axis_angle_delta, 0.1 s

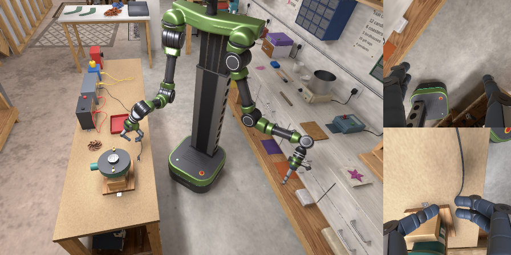R 607 -151 935, 18 10 -98, -63 77 -4, 24, tips 0 -21 129, 12 20 131, -12 20 131. L 227 740 848, 8 6 -100, 99 -15 7, 126, tips 0 75 145, 12 -74 147, -12 -74 147. Base. Camera 1210 597 1972, -62 -35 -70, -54 84 5

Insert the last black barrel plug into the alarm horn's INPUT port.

right position: 2.7 4.9 -2.1; rotation: -0.09 0.83 0.55 8.1; thumb: 0.0 0.0 0.1; index: 0.0 0.0 0.0; middle: 0.0 0.0 0.0
left position: 0.0 0.0 0.0
base: 0.0 0.0 0.0
